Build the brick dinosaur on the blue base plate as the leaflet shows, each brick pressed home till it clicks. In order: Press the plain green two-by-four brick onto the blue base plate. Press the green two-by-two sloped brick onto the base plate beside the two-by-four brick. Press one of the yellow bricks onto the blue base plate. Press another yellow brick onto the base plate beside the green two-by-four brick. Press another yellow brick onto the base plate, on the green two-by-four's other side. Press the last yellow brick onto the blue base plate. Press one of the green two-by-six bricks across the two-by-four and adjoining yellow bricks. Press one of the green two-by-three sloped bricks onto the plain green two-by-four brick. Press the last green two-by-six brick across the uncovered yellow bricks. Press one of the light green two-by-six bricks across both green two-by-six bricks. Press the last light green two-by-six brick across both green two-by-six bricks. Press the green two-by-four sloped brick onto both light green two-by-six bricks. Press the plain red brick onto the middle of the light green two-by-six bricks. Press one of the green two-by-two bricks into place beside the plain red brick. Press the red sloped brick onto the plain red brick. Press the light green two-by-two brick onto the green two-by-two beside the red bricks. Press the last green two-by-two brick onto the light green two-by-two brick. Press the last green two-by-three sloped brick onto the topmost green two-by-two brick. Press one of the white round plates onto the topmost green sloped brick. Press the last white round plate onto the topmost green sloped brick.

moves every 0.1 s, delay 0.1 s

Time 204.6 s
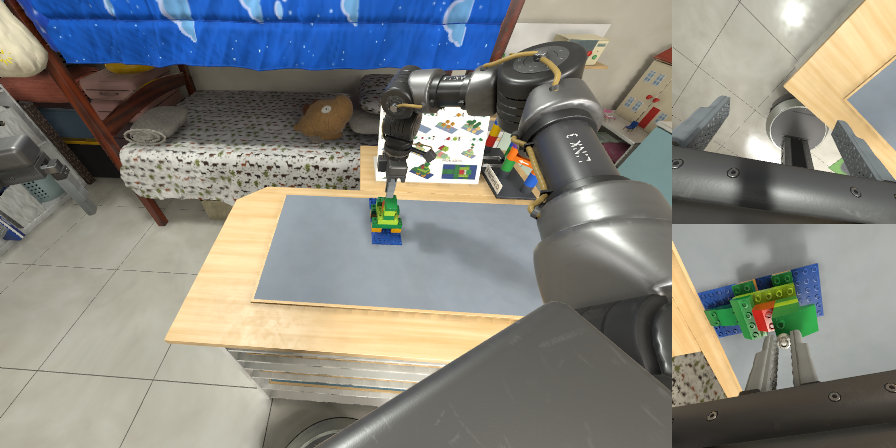C546 R542622399500600500494500400015e577534352 L384574325500600500591500542110e384498262 E474546

R501500499
hold
R501501500
R500503501
R500508501
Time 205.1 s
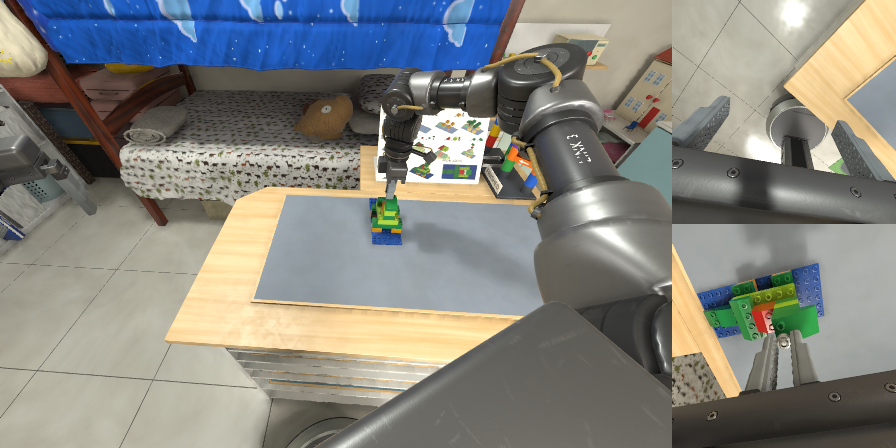C546 R542622399500600500494500400015e578534352 L384574325500600500591500542110e384498262 E474546

R500511500
hold
hold
hold
R500504500
R500501500499500500511
